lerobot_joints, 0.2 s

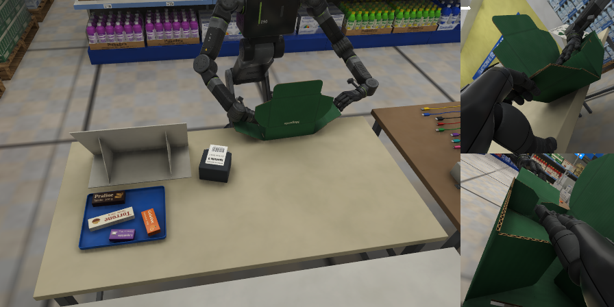R joints 38 30 -49 61 117 -61 -83, 478 -102 788, -4 48 -88, 21 86 46, 30, tips 58 103 74, 27 142 99, 5 154 101, -18 147 96, -40 122 85. L joints 22 38 -20 63 128 -71 -101, 471 242 830, 24 -66 -71, -23 67 -71, 65, tips 15 -7 124, 21 -87 126, 4 -87 125, -12 -87 122, -28 -89 109. Torso joints 334. Base. Camera 1632 -639 1843, -68 19 -71, 25 97 2
{"right_j1.pos": 38.5, "right_j2.pos": 30.1, "right_j3.pos": -48.9, "right_j4.pos": 61.3, "right_j5.pos": 116.9, "right_j6.pos": -61.0, "right_j7.pos": -83.5, "right_grip.pos": 31, "right_thumb_x.pos": 58.2, "right_thumb_y.pos": 102.8, "right_thumb_z.pos": 74.3, "right_index_x.pos": 26.8, "right_index_y.pos": 141.8, "right_index_z.pos": 99.3, "right_middle_x.pos": 4.7, "right_middle_y.pos": 153.5, "right_middle_z.pos": 101.5, "right_ring_x.pos": -17.8, "right_ring_y.pos": 146.6, "right_ring_z.pos": 95.9, "right_little_x.pos": -39.8, "right_little_y.pos": 122.4, "right_little_z.pos": 85.3, "left_j1.pos": 21.7, "left_j2.pos": 38.0, "left_j3.pos": -20.4, "left_j4.pos": 62.7, "left_j5.pos": 128.2, "left_j6.pos": -71.5, "left_j7.pos": -100.9, "left_grip.pos": 68, "left_thumb_x.pos": 14.9, "left_thumb_y.pos": -6.8, "left_thumb_z.pos": 124.2, "left_index_x.pos": 20.8, "left_index_y.pos": -87.0, "left_index_z.pos": 125.5, "left_middle_x.pos": 4.0, "left_middle_y.pos": -86.5, "left_middle_z.pos": 125.1, "left_ring_x.pos": -12.3, "left_ring_y.pos": -87.4, "left_ring_z.pos": 121.7, "left_little_x.pos": -27.9, "left_little_y.pos": -89.1, "left_little_z.pos": 108.7, "t1.pos": 334.2, "forward.pos": 0.0, "left.pos": 0.0, "turn_left.pos": 0.0}

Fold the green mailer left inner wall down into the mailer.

{"right_j1.pos": 38.4, "right_j2.pos": 28.7, "right_j3.pos": -48.5, "right_j4.pos": 57.1, "right_j5.pos": 118.4, "right_j6.pos": -63.0, "right_j7.pos": -84.6, "right_grip.pos": 31, "right_thumb_x.pos": 56.4, "right_thumb_y.pos": 103.4, "right_thumb_z.pos": 74.3, "right_index_x.pos": 26.8, "right_index_y.pos": 143.7, "right_index_z.pos": 96.3, "right_middle_x.pos": 3.9, "right_middle_y.pos": 154.0, "right_middle_z.pos": 101.9, "right_ring_x.pos": -17.7, "right_ring_y.pos": 146.7, "right_ring_z.pos": 95.8, "right_little_x.pos": -39.8, "right_little_y.pos": 122.3, "right_little_z.pos": 85.1, "left_j1.pos": 22.8, "left_j2.pos": 37.9, "left_j3.pos": -21.4, "left_j4.pos": 66.1, "left_j5.pos": 127.3, "left_j6.pos": -70.8, "left_j7.pos": -97.4, "left_grip.pos": 68, "left_thumb_x.pos": 14.8, "left_thumb_y.pos": -6.4, "left_thumb_z.pos": 123.8, "left_index_x.pos": 20.8, "left_index_y.pos": -87.4, "left_index_z.pos": 125.5, "left_middle_x.pos": 4.0, "left_middle_y.pos": -86.5, "left_middle_z.pos": 125.0, "left_ring_x.pos": -12.4, "left_ring_y.pos": -86.9, "left_ring_z.pos": 121.7, "left_little_x.pos": -27.9, "left_little_y.pos": -89.1, "left_little_z.pos": 108.7, "t1.pos": 333.7, "forward.pos": 0.0, "left.pos": 0.0, "turn_left.pos": 0.0}
